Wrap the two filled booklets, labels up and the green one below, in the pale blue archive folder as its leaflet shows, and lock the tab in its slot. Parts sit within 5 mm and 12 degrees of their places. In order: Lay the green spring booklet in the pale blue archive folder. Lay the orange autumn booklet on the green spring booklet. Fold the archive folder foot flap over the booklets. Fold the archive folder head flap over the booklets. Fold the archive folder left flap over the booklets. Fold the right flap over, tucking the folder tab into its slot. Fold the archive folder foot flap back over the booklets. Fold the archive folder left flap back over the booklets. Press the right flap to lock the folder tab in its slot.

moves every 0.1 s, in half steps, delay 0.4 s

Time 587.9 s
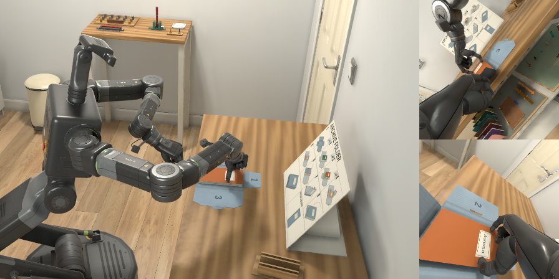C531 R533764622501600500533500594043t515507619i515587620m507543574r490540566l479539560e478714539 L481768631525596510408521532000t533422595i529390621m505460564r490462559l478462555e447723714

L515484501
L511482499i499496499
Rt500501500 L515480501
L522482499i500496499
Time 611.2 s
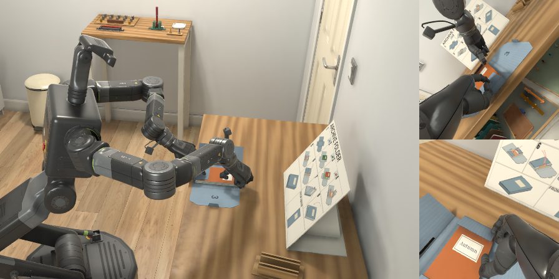C531 R536765612479591535597523497032t515513610i516576609m506544575r490540566l478539560e473708534 L493767630528596508408524532000t533422595i529390621m505460564r490462559l478462555e447724713

R485494499
R485494501i500497500
R482496503i500495499
R482500503i500494499e497494497 Li501505502
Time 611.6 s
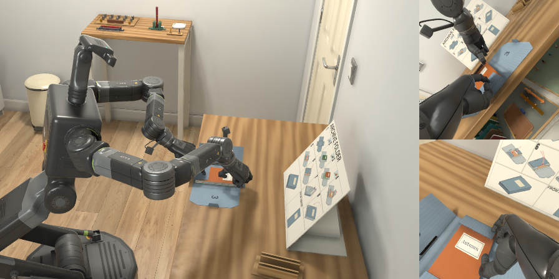C531 R534764612479591535597523497036t515513609i515584612m506544575r490540566l478539560e473708533 L493767630528596508408524532000t533422595i529390621m505460564r490462559l478462555e447724713

R485502501i501493499
Ri501492499
R493504502i501491499 Li501505502
Ri501491499
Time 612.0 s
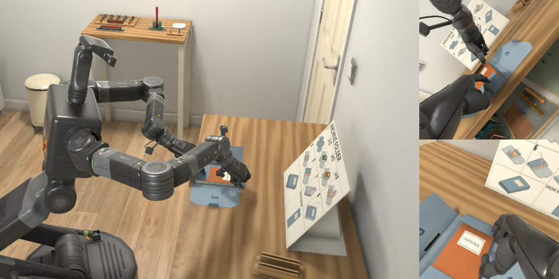C531 R532763612479591535597523497037t515513609i514586612m506544575r490540566l478539560e472707532 L493767630528596508408524532000t533422595i529391621m505460564r490462559l478462555e447723713

Ri500491500
R497502501497498501500
R503496503493496502500i500493500 Li501504502
R508492503491492503500
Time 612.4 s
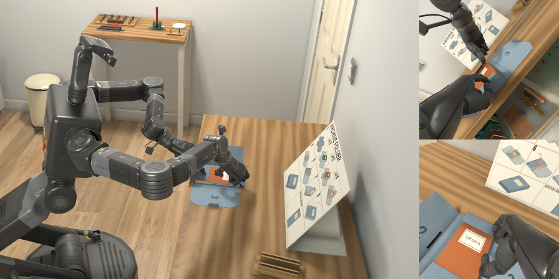C531 R531763612480591535597523496035t515513609i515583610m506544575r490540566l478539560e471706531 L493767630528596508408524532000t533422595i529391621m505460564r490462559l478462555e447723713

R507488504489492503500
R503486503491492501500i499499500 Li501504501
R497488503492494499500i499501500 Li501503501
R493492502494494498500i499503500 Li501504501
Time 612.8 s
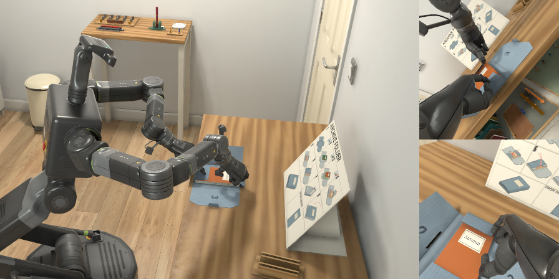C531 R531762612479592533597523497032t515513610i516577610m506544575r490540566l478539560e472706533 L493767630528596508408524532000t533422595i529390622m505460564r490462559l478462555e447724713

R489496503i499503500
R484502503i499503500 Li501505502
R482506503i499502500
R485506501i499502500
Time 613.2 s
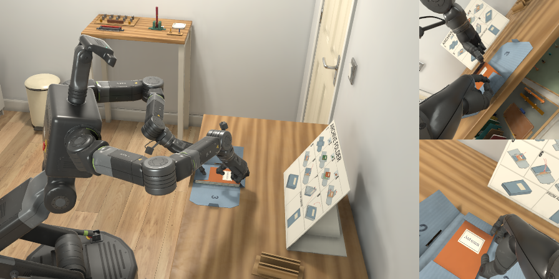C531 R532760612477594526597524501031t515513610i516576610m506544575r490540566l478539560e473704535 L493767630528596509408524532000t533422595i529390621m505460564r490462559l478462555e447723713

R489504501
hold
hold
hold
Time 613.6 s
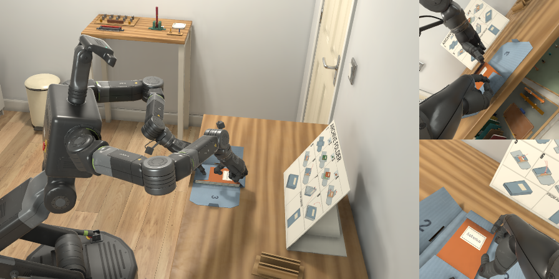C531 R529761613477594525597523502033t515513610i515579610m506544575r490540566l478539560e473704534 L493767630528596509408524532000t533422595i529390621m505460564r490462559l478462555e447723713

R518496496496496505500i499499501
R537490491491490509500
R549486491489488507500 Li501505501
R548488495491486503500e520488536
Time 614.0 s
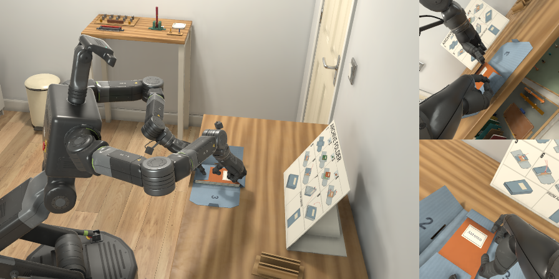C531 R528761613477594525597523502034t515513609i515581610m506544575r490540566l478539560e472705533 L493767630528596509408524532000t533422595i529390622m505460564r490462559l478462555e447723713

R547496497490488499500i500499500
R544504496490488499500
R530520497490492499500
R515534499490494499500 Li501506502
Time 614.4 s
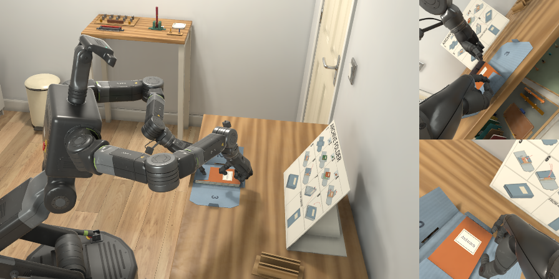C531 R535760611472594519596527506034t515513609i515581611m506544575r490540566l478539560e475704538 L493767630528596508408524532000t533422595i529390621m505460564r490462559l478462555e447723713

R499540502492496497500
R487536502494498498500
R477522501 Li501506503
R470510503
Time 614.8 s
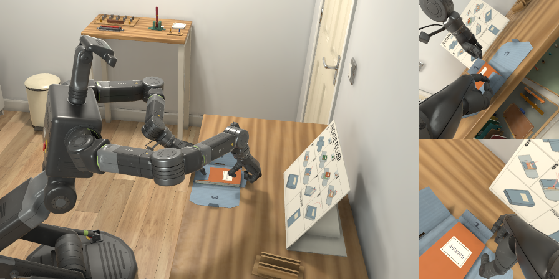C531 R543762610471595510595528512034t515513609i515580611m506544575r490540566l478539560e479703544 L493768630528596509408524532000t533422595i529390621m505460564r490462559l478462555e447724713

R478498503
R487494502
R496494501
R496492501i500498499
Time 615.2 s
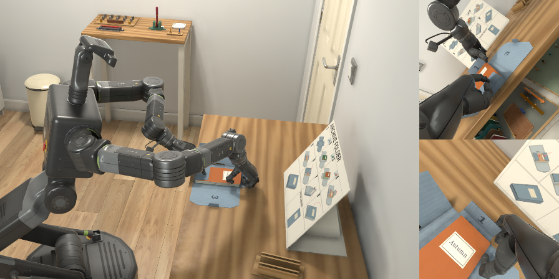C531 R540768610471596507595528512034t515513609i515580611m506544575r490540566l478539560e479706544 L493767630528596509408524532000t533422595i529390621m505460564r490462559l478462555e447724713

R495492503 Li501505501
R495490503i500497499
R493490502
R493490502i501496499
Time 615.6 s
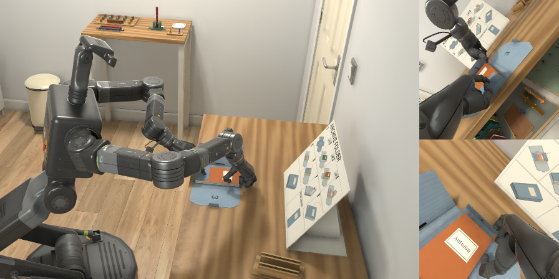C531 R538768610472596507595528512035t515513609i515582611m506544575r490540566l478539560e478705543 L493767630528596508408524532000t533422595i529390622m505460564r490462559l478462555e447724713

R493492502i501495499
Ri501494499 Li500506502
Ri501493499
hold
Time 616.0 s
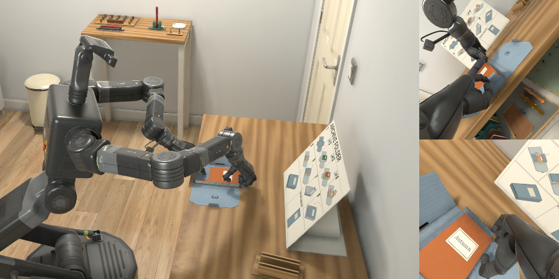C531 R538766610471596507595528512035t515513609i515583611m506544575r490540566l478539560e478705542 L493767630528596508408524532000t533422595i529390621m505460564r490462559l478462555e447724713

Ri501493499
Ri501492499 Li501506503
hold
hold
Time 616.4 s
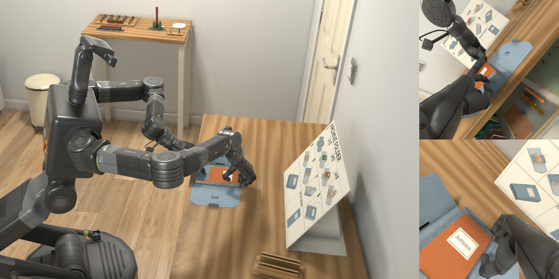C531 R537766610472596507595528512035t515513609i515583611m506544575r490540566l478539560e478705542 L493767630528596508408524532000t533422595i529390621m505460564r490462559l478462555e447724713

Ri501492499
Li501505502
Li501504501
Li501505501
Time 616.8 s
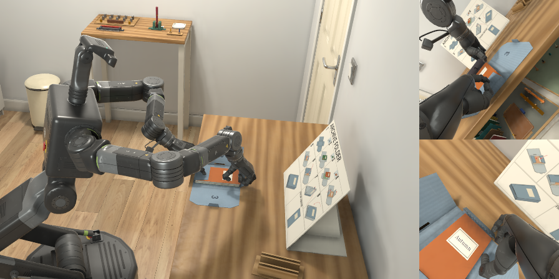C531 R538766610472596507595527512034t515513609i515582611m506544575r490540566l478539560e478704542 L493767630528596508408524532000t533422595i529390622m505460564r490462559l478462555e447724713

hold
hold
Ri501494499
hold
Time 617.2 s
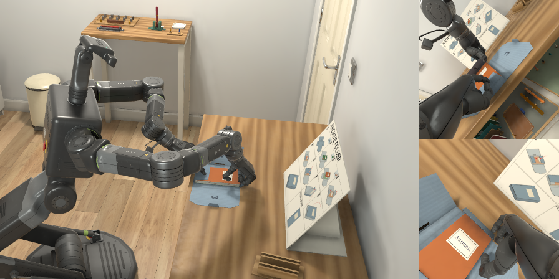C531 R538765610472596507596527512034t515513610i515580610m506544575r490540566l478539560e478704542 L493767630528596508408524532000t533422595i529390622m505460564r490462559l478462555e447724713

hold
hold
hold
hold
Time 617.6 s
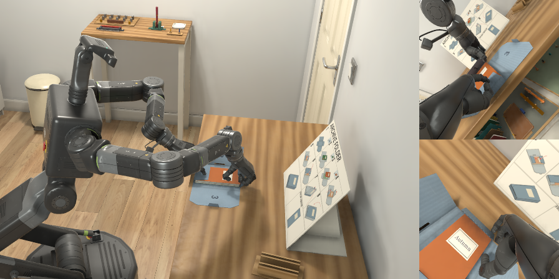C531 R538765610472596507596527512034t515513610i515580610m506544575r490540566l478539560e478704542 L493768630528596508408524532000t533422595i529390621m505460564r490462559l478462555e447724713

Li501506503
Ri501496500
hold
Li501505502
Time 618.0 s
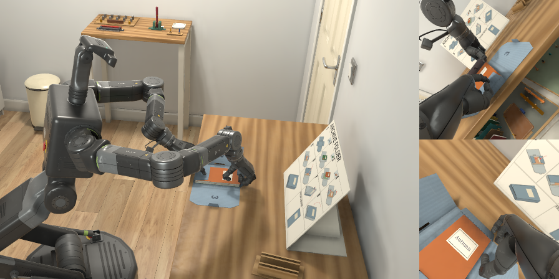C531 R538765610472596507596527512033t515513610i515579610m506544575r490540566l478539560e478704542 L493768630528596509408524532000t533422595i529390621m505460564r490462559l478462555e447724713

R491502501 Li501506502
R487502502500500500500
R484502503504506499500i500496500
R482504503509512499500e490498484 Li501505501
R480506504513516498500
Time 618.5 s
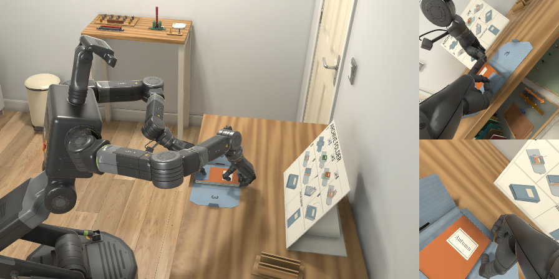C531 R538765610472596507596527512033t515513610i515579610m506544575r490540566l478539560e478704542 L493767630528596508408524532000t533422595i529390622m505460564r490462559l478462555e447724713

R478508503515516499500i500497501
hold
R489508501504504501500i500499501
R493510502i500499501
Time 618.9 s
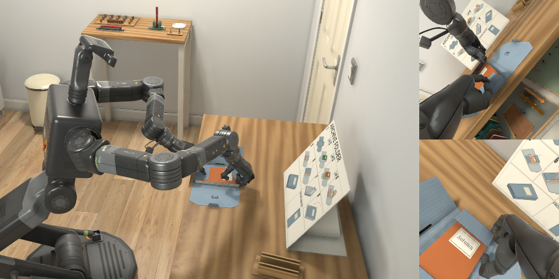C531 R535765611475596514597524507033t515513610i516578609m506544575r490540566l478539560e476704539 L493767630528596509408524532000t533422595i529390621m505460564r490462559l478462555e447723713

hold
Li501506502
R494506500503502503500t500496506i500504509
R494500500509508503500t500493512i500512517
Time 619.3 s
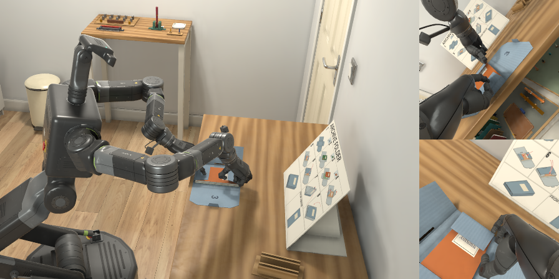C531 R534765611477595520597522503033t515513610i515579610m506544575r490540566l478539560e475705537 L493768630528596509408524532000t533422595i529390621m505460564r490462559l478462555e447723713

R494498500515512505500t501487513i500516516
R494504500519514506500t500484508i502517509
R496510501516512508500t503483502i504519501 Li501507503
R496496501509506503500t501490500i504511498 Li501507503
R489472503505502497500t499494499 Li501507503
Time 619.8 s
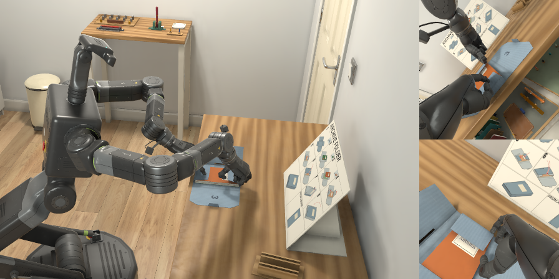C531 R535762611480595525598521501038t515507619i514578622m506544575r490540566l478539560e473705535 L493767630528596509408524532000t533422595i529390621m505460564r490462559l478462555e447723713

R479468499500500494500i501504499
R473474499501500492500i498504499
R466486501501500490500i497504499
R461496502499500489500
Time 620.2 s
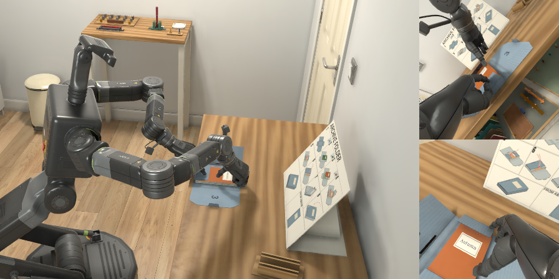C531 R534762611480592534597523496066t517490624i518598626m506544575r490540566l478539560e472706532 L493767630528596508408524532000t533422595i529390621m505460564r490462559l478462555e447723713

R461506502499500489500
R465510503499500491500
R470514503499500491500e491504489
R476514503499500491500e492504491
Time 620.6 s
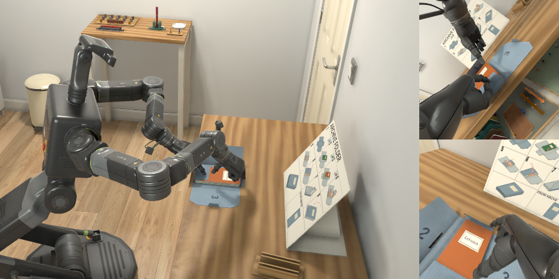C531 R530757611485593535598517496071t515488623i517605624m506544575r490540566l478539560e469706529 L493767630528596509408524532000t533422595i529390621m505460564r490462559l478462555e447723713

R482514503501500490500i499501500e492504491 Li500506502
R487510502501500490500
R489510501
R493506502499500496500 Li500507502
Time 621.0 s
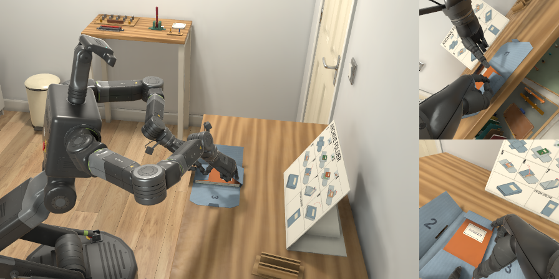C531 R523759612491594534599511496071t515488623i516605624m506544575r490540566l478539560e466707526 L493767630528596509408524532000t533422595i529390622m505460564r490462559l478462555e447724713

hold
R497502501
hold
Li501507502
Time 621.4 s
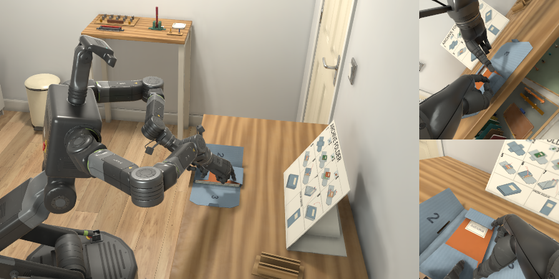C531 R521761612497594534600504496072t515488623i515606623m506544575r490540566l478539560e465707524 L493767630528596509408524532000t533422595i529390621m505460564r490462559l478462555e447724713

Ri500499501
hold
hold
Ri500499500 Li500508503
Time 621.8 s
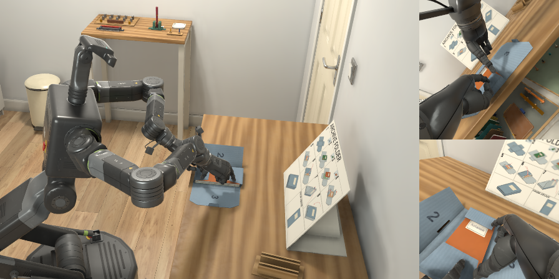C531 R520762612498594534600503496072t515488623i515607623m506544575r490540566l478539560e465708524 L493767630528596509408524532000t533422595i529390621m505460564r490462559l478462555e447724713

hold
hold
Ri500504499
Ri501505498
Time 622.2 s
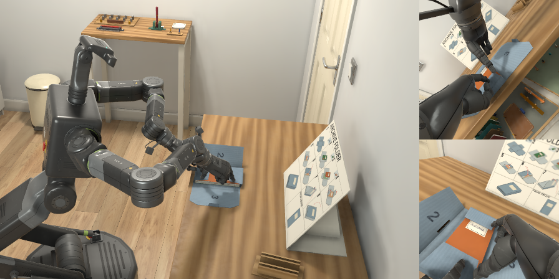C531 R520762612498594534600503496071t515488623i515604624m506544575r490540566l478539560e465708524 L493768630528596509408524532000t533422595i529390621m505460564r490462559l478462555e447724713

Ri501506498
hold
Ri500505498
Ri500504498
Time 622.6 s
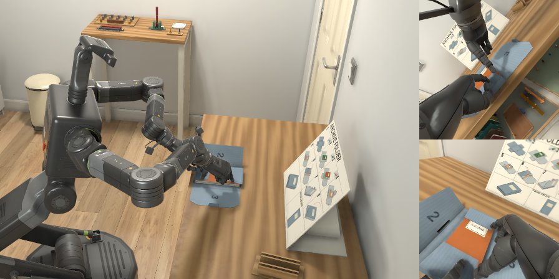C531 R520762612498594534600503496069t515488623i515602625m506544575r490540566l478539560e465708524 L493767630528596509408524532000t533422595i529390621m505460564r490462559l478462555e447724713

R499500504499500497500 L497510501
R495502509498506493500 L495506503
R493506515499510489500i499505498 L492498504i501509503
R494508513501508485500 L497480503i501509503
